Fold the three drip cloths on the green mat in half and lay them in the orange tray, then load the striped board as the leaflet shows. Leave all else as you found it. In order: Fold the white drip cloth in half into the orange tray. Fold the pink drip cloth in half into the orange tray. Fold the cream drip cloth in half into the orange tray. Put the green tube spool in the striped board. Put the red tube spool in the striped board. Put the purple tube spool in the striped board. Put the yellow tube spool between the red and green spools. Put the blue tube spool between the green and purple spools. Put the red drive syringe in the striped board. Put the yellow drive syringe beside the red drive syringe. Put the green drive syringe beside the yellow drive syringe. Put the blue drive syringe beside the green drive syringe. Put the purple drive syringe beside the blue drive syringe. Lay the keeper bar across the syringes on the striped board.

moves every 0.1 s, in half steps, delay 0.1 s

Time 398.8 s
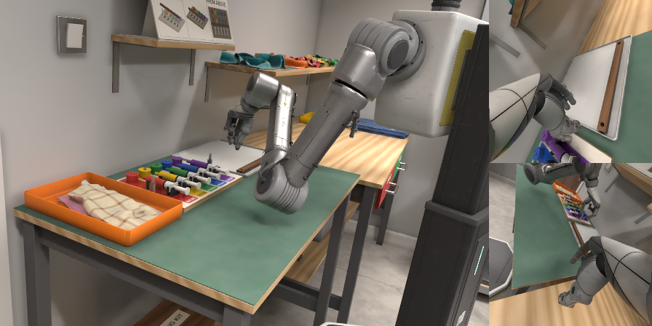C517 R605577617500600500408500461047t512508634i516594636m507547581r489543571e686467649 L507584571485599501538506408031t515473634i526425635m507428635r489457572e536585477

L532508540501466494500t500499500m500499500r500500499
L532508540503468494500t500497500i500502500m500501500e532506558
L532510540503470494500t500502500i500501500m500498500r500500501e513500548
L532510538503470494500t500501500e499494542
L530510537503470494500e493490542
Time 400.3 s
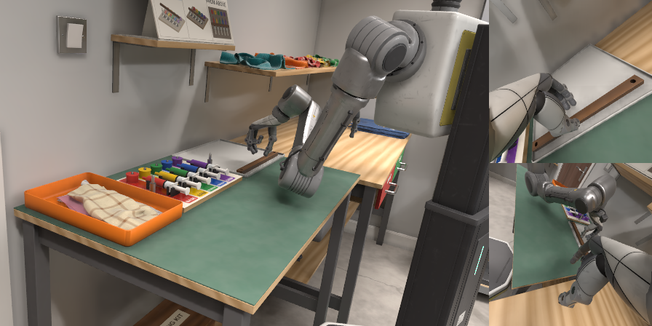C517 R605577617500600500408500461047t512508634i516594636m507547581r489543571e686467649 L529597598500600500589500455028t515471634i526427635m507427635r489457571e552586508

hold
hold
hold
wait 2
L498498496
hold
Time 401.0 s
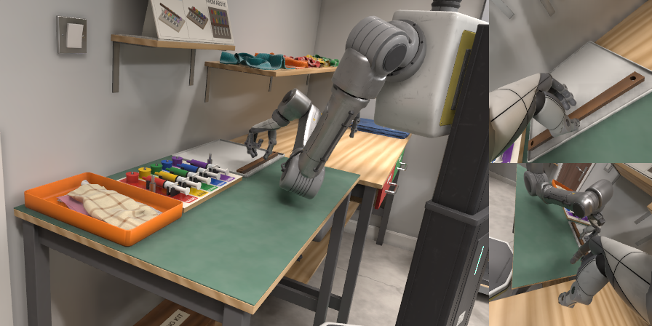C517 R605577617500600500408500461047t512508634i516594636m507547581r489543571e686467649 L529599598500600499589500455028t515471634i526427635m507427635r489457571e552586507

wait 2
L500500498
L500506498
L500510498
L500510498
L500510498
